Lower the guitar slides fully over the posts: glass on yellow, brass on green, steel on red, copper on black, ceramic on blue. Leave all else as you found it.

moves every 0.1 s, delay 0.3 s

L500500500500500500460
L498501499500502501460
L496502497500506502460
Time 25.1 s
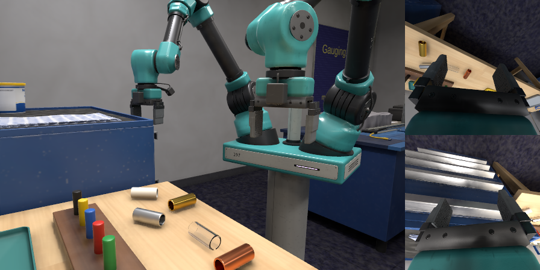C510 R459534486500600500581500441094 L542528381499600500581501441094

L492504494500511504462
L489505492500515506500
L488506491500517506500
L487507491500518506500
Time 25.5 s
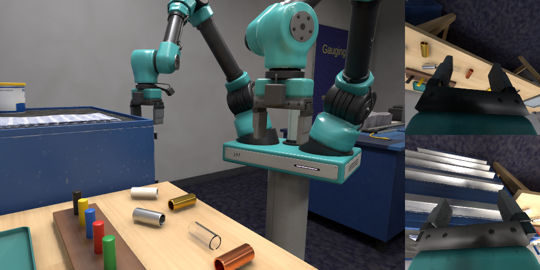C510 R459534486500600500581500441094 L540529379496600501575503434064

L487507491500518507500
L487507491500518507500
L488507491499518507500
L488508491499518507500
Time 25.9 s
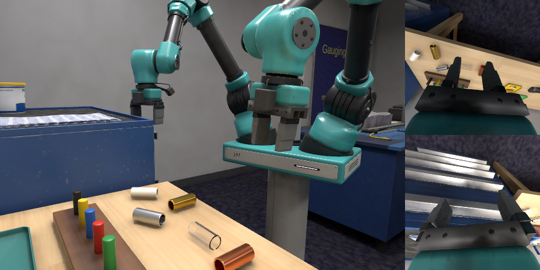C510 R459534486500600500581500441094 L534532376487599503554510417044

L488508491500518506500
L487508491500517506500
L487508491500518507500
L487509492500518507500
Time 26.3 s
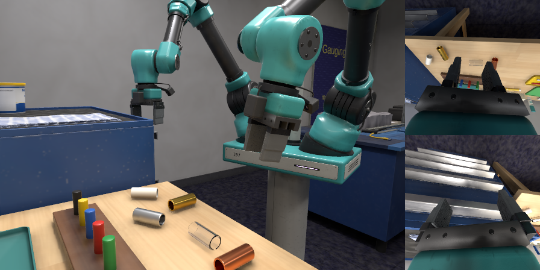C510 R459534486500600500581500441094 L529535372478597507529514405044

L488509491500518506500
L488509491500518506500
L488510492500517507500
L488510492500517507500
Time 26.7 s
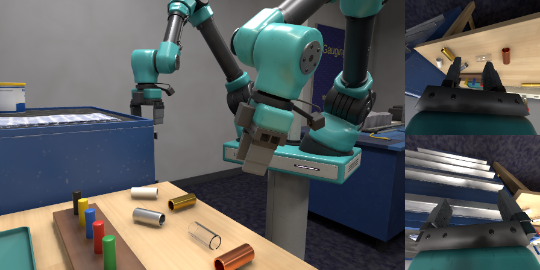C510 R459534486500600500581500441094 L523539368472595514500515401044

L489511492500518507500
L489511492500518507500
L488511491499517506500
L488511491499518506500
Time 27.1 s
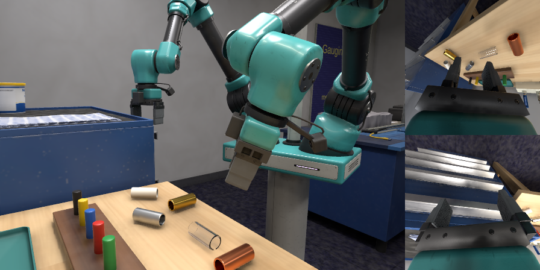C510 R459534486500600500581500441094 L518543364467592523472514405044

L489511492500518507500
L489512492500517507500
L488512492500517506500
L488513492500518506500
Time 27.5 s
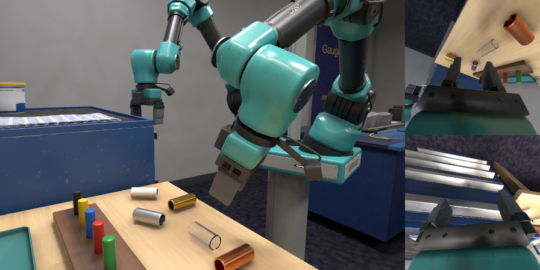C510 R459534486500600500581500441094 L512548361465588532446509416044

L490512493500516506500
L491510493500514506500
L494506495500509504500
L497504498500504502500
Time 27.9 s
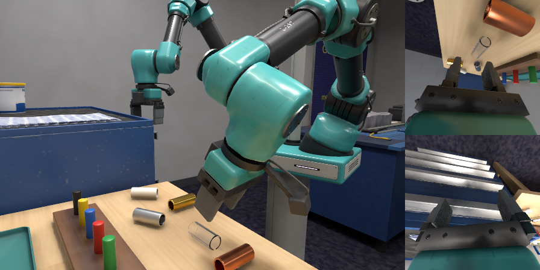C510 R459534486500600500581500441094 L507553358467585541426503433044

hold
L500500499500500500500
hold
L500500500
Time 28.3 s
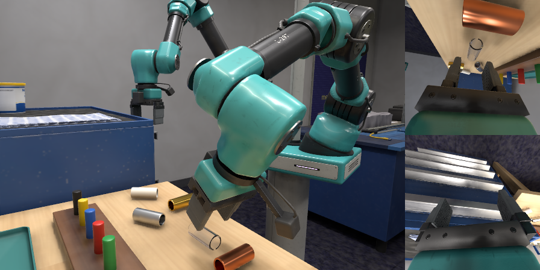C510 R459534486500600500581500441094 L506555356467584544420500440044

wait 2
L499505502
L498511503500500500487
L498517503
L499520502500499500500
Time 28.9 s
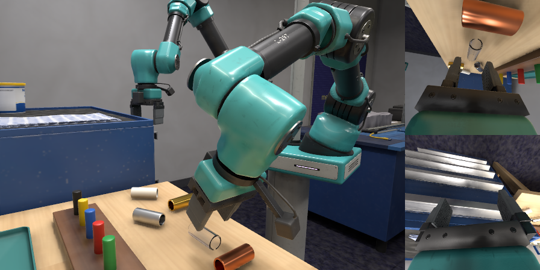C510 R459534486500600500581500441094 L506555356467584544420500440044

L499517501
L500511500
L500505500
hold
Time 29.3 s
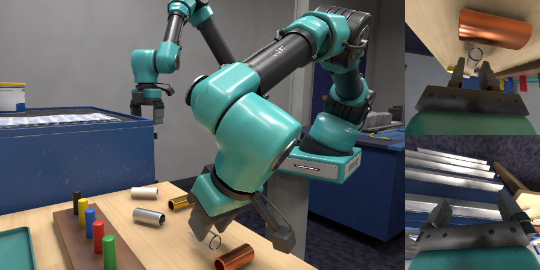C510 R459534486500600500581500441094 L505563357467584543420500439031

hold
L500500500500500500487
hold
hold
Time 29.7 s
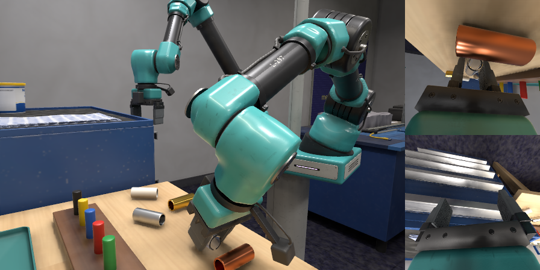C510 R459534486500600500581500441094 L505565357467584543421500439031

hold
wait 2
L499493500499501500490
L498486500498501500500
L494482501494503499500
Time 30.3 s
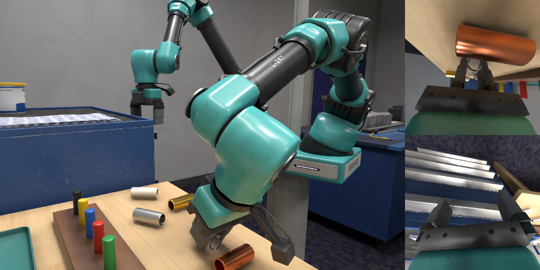C510 R459534486500600500581500441094 L505565357467584543421500439024

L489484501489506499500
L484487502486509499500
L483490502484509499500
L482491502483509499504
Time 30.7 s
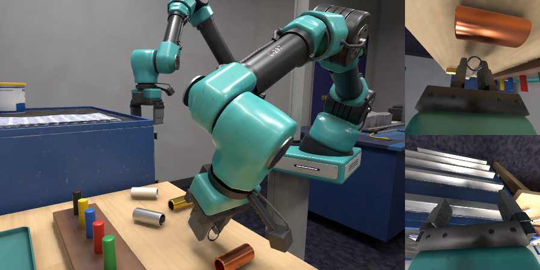C510 R459534486500600500581500441094 L503559358469587539418496442025

L482491501483509499490
L482491502483510499490
L482491502483510499500
L482491501484509499500
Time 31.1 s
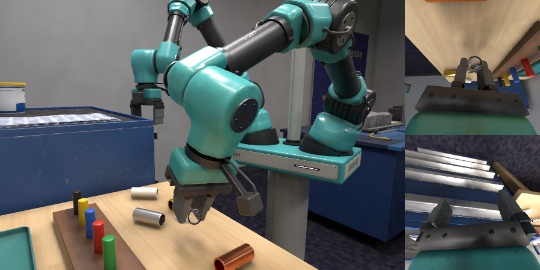C510 R459534486500600500581500441094 L495555359474594521411485457024

L481491501483509499500
L481492502483509499500
L482493502483509499500
L482492502483510499500
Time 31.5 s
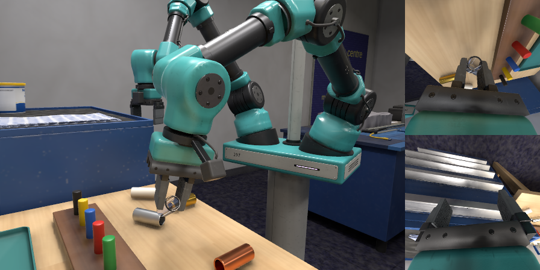C510 R459534486500600500581500441094 L488551359477597500406478475024

L482492501483510499500
L481492501483509499500
L481492501483509499500
L481493502484510499500
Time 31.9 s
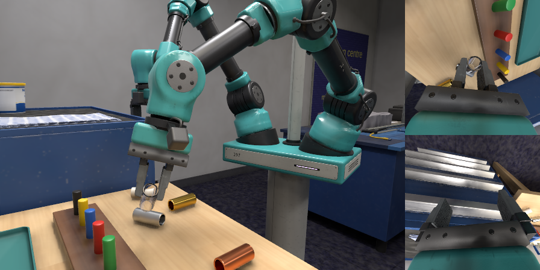C510 R459534486500600500581500441094 L480547360477595478403475496024

L481493502484510500500
L480493502483510500500
L480494503483509500500
L480494503483509499500
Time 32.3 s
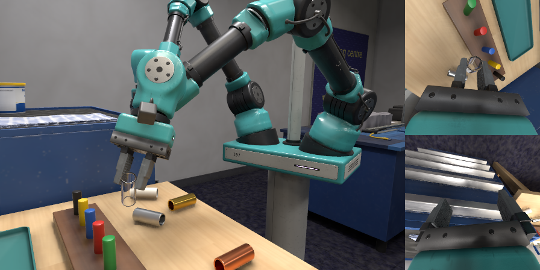C510 R459534486500600500581500441094 L471544361473587459404478516024

L481494502483510499500
L481494502484510499500
L481495502484510500500
L481495503484510500500
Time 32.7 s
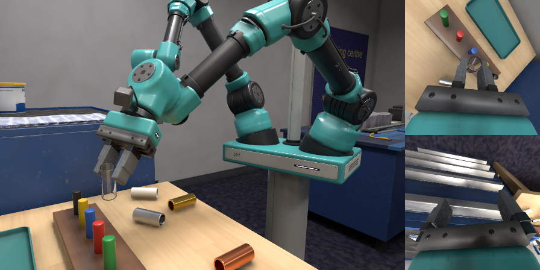C510 R459534486500600500581500441094 L463541363467575442407485534024

L483497502485509499500
L488502502490506500500
L494507500495503500500
L498506500
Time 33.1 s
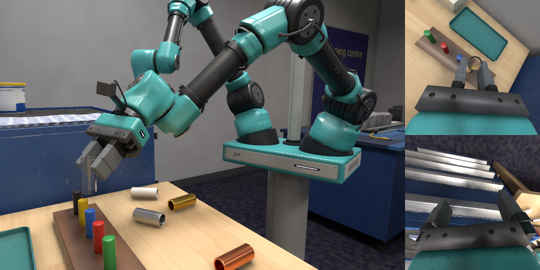C510 R459534486500600500581500441094 L454539364458560431413496549024

L499503500
L500500500
hold
hold
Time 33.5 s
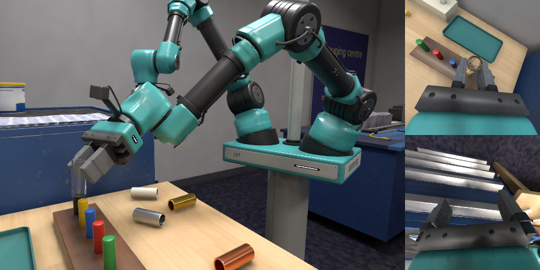C510 R459534486500600500581500441094 L452541364456555429415500553024

hold
L501500500502500498500
L502500500505500497500
L502502501506500497500
L501505502506500497500
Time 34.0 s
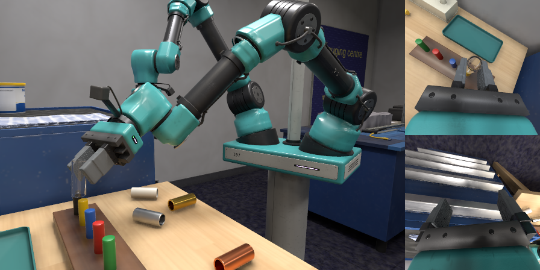C510 R459534486500600500581500441094 L452541364456555429415500553024

L500507501
L501509500
L501515499
L500519500
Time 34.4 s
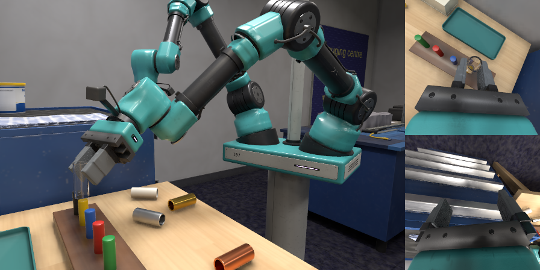C510 R459534486500600500581500441094 L452542365458563434416500554024

L500521500
L500519500
L500514500
L500508500
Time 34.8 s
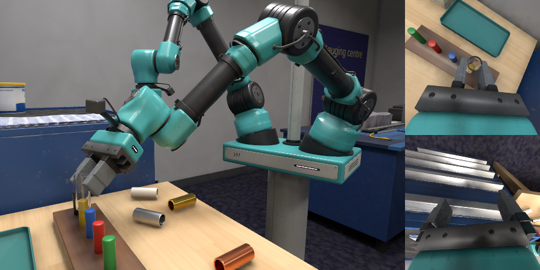C510 R459534486500600500581500441094 L453549365458563434415500553024

hold
L500501500
hold
hold
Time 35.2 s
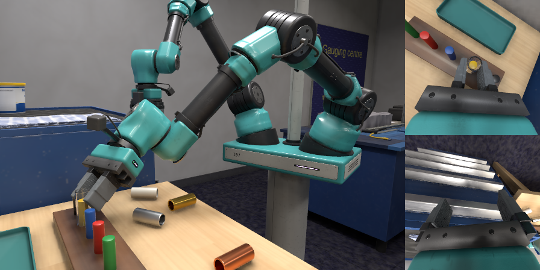C510 R459534486500600500581500441094 L453554365458563434415500553024

L500501500500500500510
L500501500500500499508
hold
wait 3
L502497503
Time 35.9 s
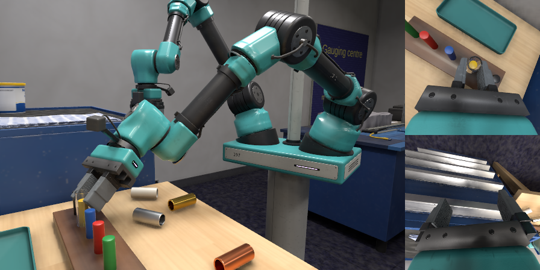C510 R459534486500600500581500441094 L453554365459563434415500553024

L505492508
L509490513502500499500
L514490516505501496500
L515492514508502493500
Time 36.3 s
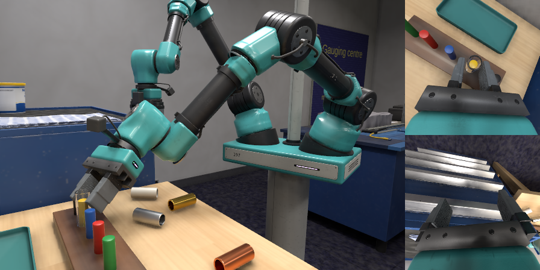C510 R459534486500600500581500441094 L453554366459563434415501553032

L514496511511502490500
L514499509512502489500
L514500508512502490500
L513500508511502491512
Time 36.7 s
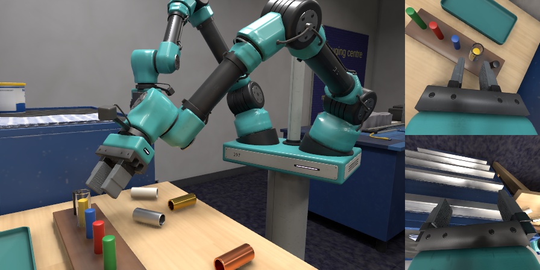C510 R459534486500600500581500441094 L459550372463572441417502555032

L512500508511503491500
L513501508511503490500
L515501509512502489500
L516501510513502488500
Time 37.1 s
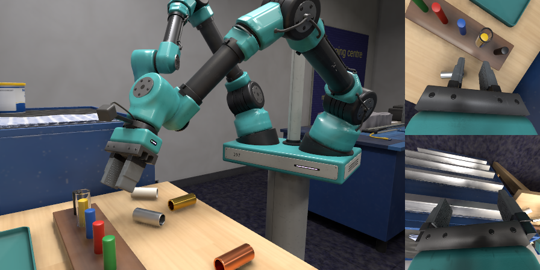C510 R459534486500600500581500441094 L465550375472585456419504559038

L516502511514503488500
L517503512515504487500
L517503512515504487500
L518503512515504487500
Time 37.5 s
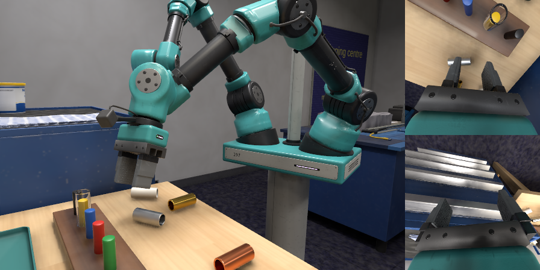C510 R459534486500600500581500441094 L472550379486595473423506563044

L518504511515503487500
L518505511515503487500
L518505511515503487500
L519505510515503487500
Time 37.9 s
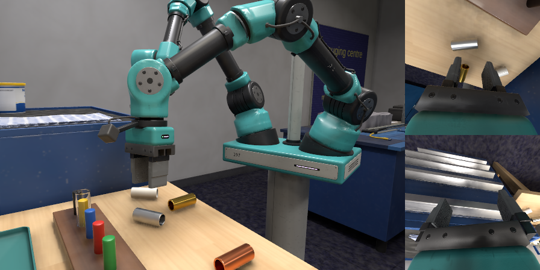C510 R459534486500600500581500441094 L480552384503600495428505569044

L518505510515503487500
L517504509514503488500
L515504508512503489500
L511503505509502492500
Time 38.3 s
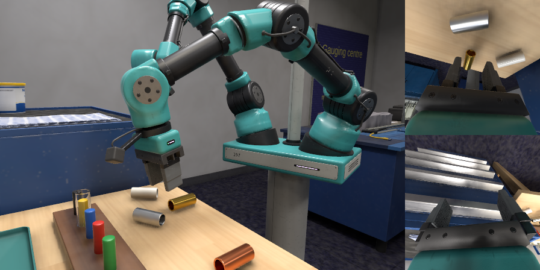C510 R459534486500600500581500441094 L488554389522596516433503574044

L505502503
hold
L500500500500500499500
hold
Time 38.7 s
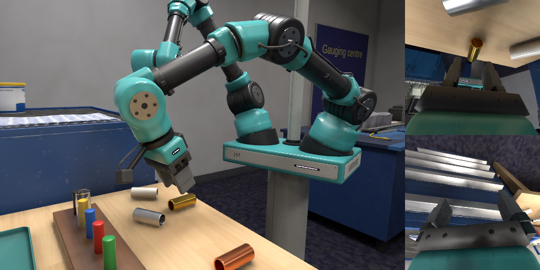C510 R459534486500600500581500441094 L493555392535589530436500577044

hold
hold
L500506500
L500513501500500500488
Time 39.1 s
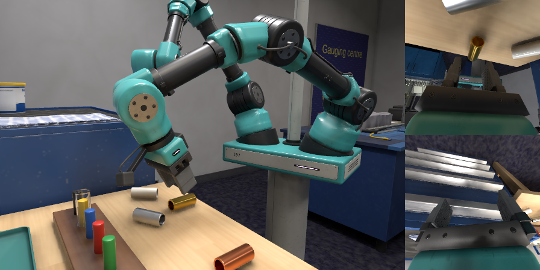C510 R459534486500600500581500441094 L493555392536588530436500577044

L500519501
L500521500
L500518500
L500511500
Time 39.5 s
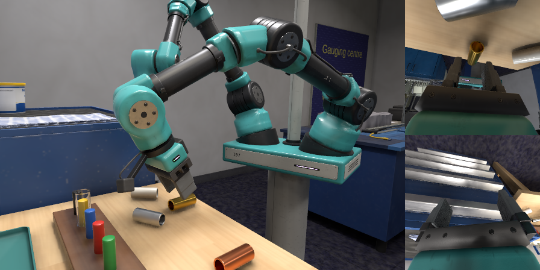C510 R459534486500600500581500441094 L493560393536588530436500577034

L500505500
hold
hold
L500500500500500500486
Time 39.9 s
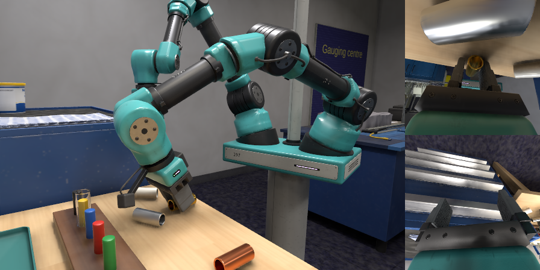C510 R459534486500600500581500441094 L493566393536588530436500577032

hold
hold
hold
hold
hold
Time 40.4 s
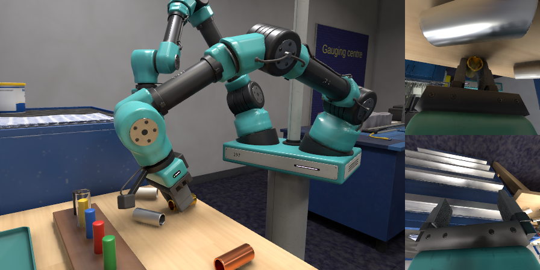C510 R459534486500600500581500441094 L493566393536588530436500577024

L500500500500500500490
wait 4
L499493499
L499486498499500501500
L497483492495499504500
L495483485491498507500
L493486480489498510500
L492488478487498511500
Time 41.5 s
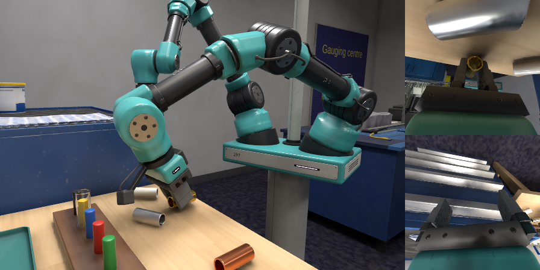C510 R459534486500600500581500441094 L493562392535589529435501576024

L492490476486497512500
L492490476486497512500
L493490476486497512500
L493490476486498512500
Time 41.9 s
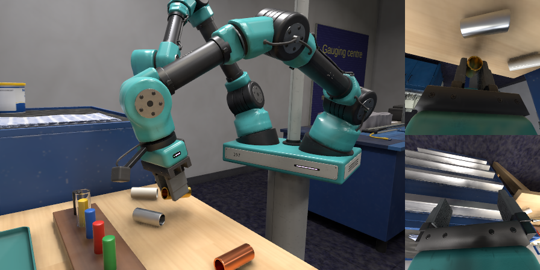C510 R459534486500600500581500441094 L489556383520597513432504574024

L493491475486498512500
L492490475486497512500
L492491476486497511500
L493491475485497512500
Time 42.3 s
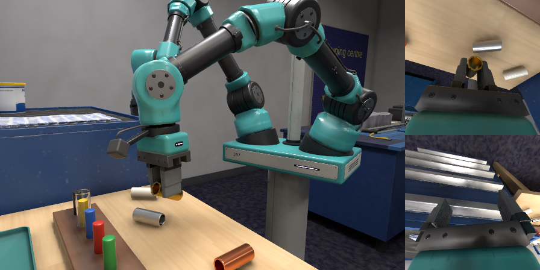C510 R459534486500600500581500441094 L486552372502600493429506570024

L493492475485497512500
L493491476486497512500
L493492478487498511500
L493493480488498510500
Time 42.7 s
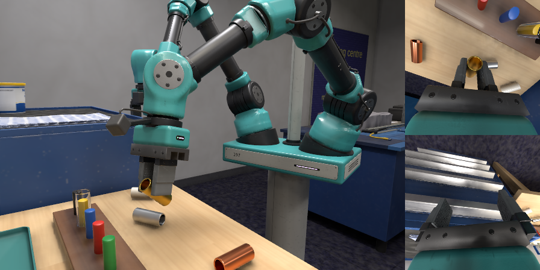C510 R459534486500600500581500441094 L483548361485595472424507565024

L494494482489498510500
L495495483490498509500
L495495483490499508500
L495496484491499508500
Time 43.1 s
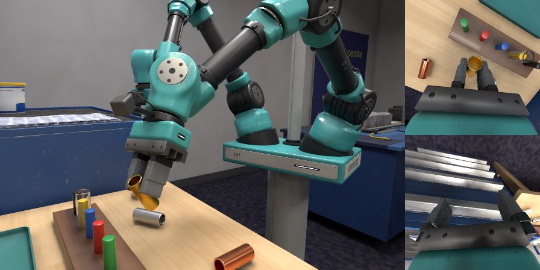C510 R459534486500600500581500441094 L479544352472585455421507561024

L495496484491498509500
L495496483490498509500
L495495482489498509500
L495495481489498509500
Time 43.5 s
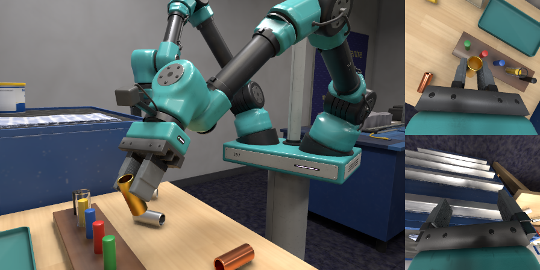C510 R459534486500600500581500441094 L477542345464574443418505558024

L495496481488498510500
L496498481489498510500
L497502487492499507500
L498506494496500503500
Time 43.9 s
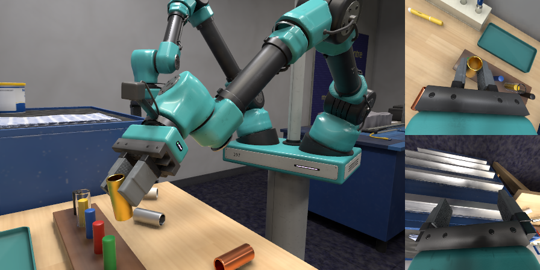C510 R459534486500600500581500441094 L474540338457558431416502554024

L499505498
hold
L500500500500500501500
hold
